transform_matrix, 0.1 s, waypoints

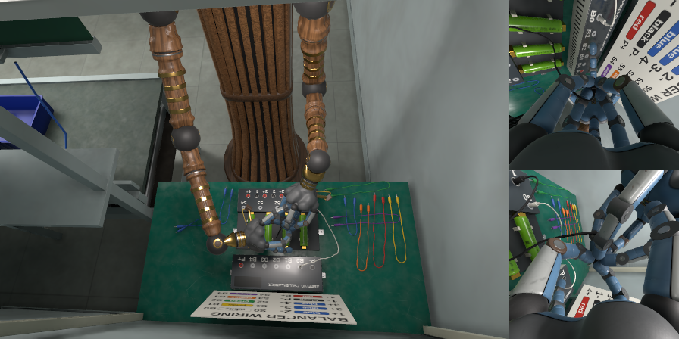R 664 174 254, -26 94 -22, 78 34 53, 4, tips 0 -12 161, 116 0 177, 0 12 161, -115 0 177. L 652 173 274, 63 -34 -69, 51 86 4, 8, tips 0 13 179, 14 2 178, 0 -14 178, -13 -1 178. Base. Camera 927 174 1466, -39 -11 -92, -5 99 -10
right matrix: -0.568 0.779 -0.265 0.664 0.029 0.340 0.940 0.174 0.822 0.527 -0.216 0.254; gripper: 0.004; thumb: 0.000 -0.012 0.161; index: 0.116 0.000 0.177; middle: 0.000 0.012 0.161; ring: -0.115 0.000 0.177
left matrix: -0.580 0.512 0.634 0.652 0.381 0.858 -0.344 0.173 -0.720 0.042 -0.693 0.274; gripper: 0.008; thumb: 0.000 0.013 0.179; index: 0.014 0.002 0.178; middle: 0.000 -0.014 0.178; ring: -0.013 -0.001 0.178
base: 0.000 0.000 0.000

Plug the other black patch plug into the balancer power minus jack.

right matrix: -0.576 0.774 -0.263 0.664 0.027 0.340 0.940 0.176 0.817 0.535 -0.217 0.255; gripper: 0.000; thumb: 0.000 -0.011 0.160; index: 0.116 0.000 0.176; middle: 0.000 0.010 0.160; ring: -0.116 0.000 0.177
left matrix: -0.579 0.514 0.633 0.652 0.381 0.857 -0.347 0.173 -0.721 0.040 -0.692 0.274; gripper: 0.000; thumb: 0.000 -0.005 0.168; index: -0.008 -0.002 0.164; middle: 0.000 0.007 0.164; ring: 0.009 0.001 0.163
